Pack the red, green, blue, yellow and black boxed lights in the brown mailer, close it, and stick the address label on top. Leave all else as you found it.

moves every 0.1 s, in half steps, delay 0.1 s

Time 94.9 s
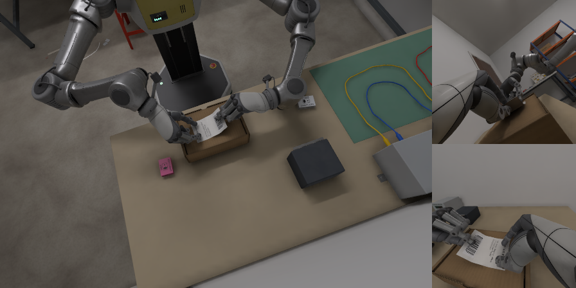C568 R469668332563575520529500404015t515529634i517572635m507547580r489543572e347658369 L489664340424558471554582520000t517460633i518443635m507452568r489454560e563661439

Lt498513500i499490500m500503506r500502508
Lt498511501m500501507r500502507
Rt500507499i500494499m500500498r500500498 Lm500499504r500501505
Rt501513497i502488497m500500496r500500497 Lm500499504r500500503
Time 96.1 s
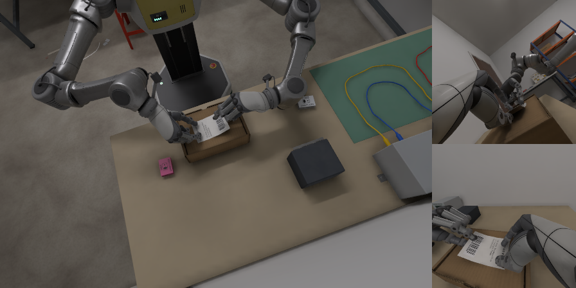C568 R469668332563575520529501404014t515529634i517570635m506547579r489543571e347658369 L489663340424558471554582521016t514474635i517431635m507453580r489456571e563660439

Ri499507501
L498498501t501497500
Rt499496501i498506501
hold
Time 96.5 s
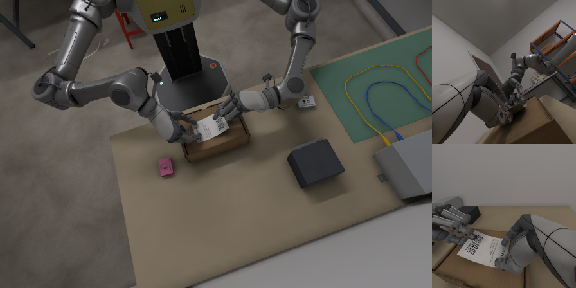C568 R469668332563575520529501404019t514524634i517572635m507547580r489543571e347658369 L489663340424558471554582520013t515471635i517431635m507453580r489456571e563660439

Rt500498501
Rt500499500i498506501
Lt500499499
Rt500501500
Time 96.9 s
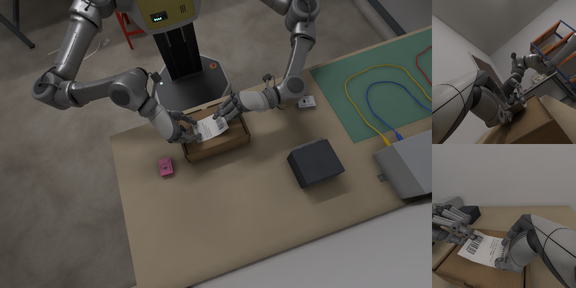C568 R469668332563575520529501404019t514525635i516573635m507547580r489543571e347658369 L489663340424558471554582520012t515470635i517431635m507453580r489456571e563660439

hold
Rt500502500
R500506500501500502500t500502500
Rt501503500
Rt501503499
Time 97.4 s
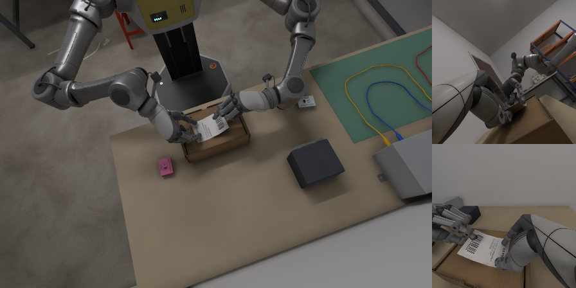C568 R469668333563575520530501404019t514525635i516573636m507547580r489543571e347658369 L489663340424558471554582520011t515469634i517431635m507453580r489456571e563660439

hold
R498506501i498505501 Lt500501501
hold
hold
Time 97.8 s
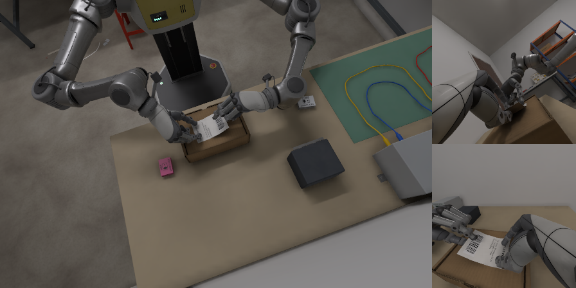C568 R469668333563575520530501404016t515529634i516573636m507547580r489543571e347658369 L489663340424558471554582520011t515470634i517431635m507453580r489456571e563660439

hold
Ri498505500
L503498503
L507498505
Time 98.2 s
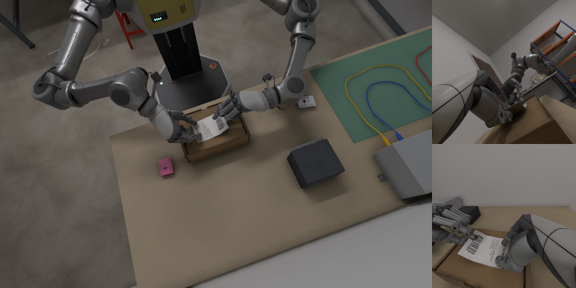C568 R469668333563575520530501404016t515529634i516573636m507547580r489543571e347658369 L489663340424558471554582520012t515470635i517431635m507453580r489456571e563660439

L512498506
Ri498504501 L516498507t500500499
L524496511
L531496513t500500499
